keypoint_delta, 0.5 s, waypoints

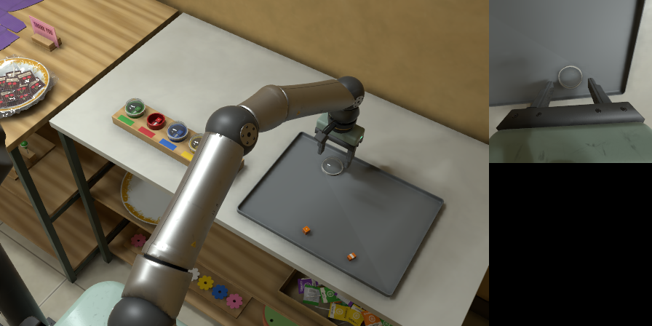R 241 1129 957, 0 100 0, -81 0 58, 68. Base. Camera 1181, 1 77 64, 100 -1 0

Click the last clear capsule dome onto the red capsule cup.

R499535500501499500501500499 B500500500
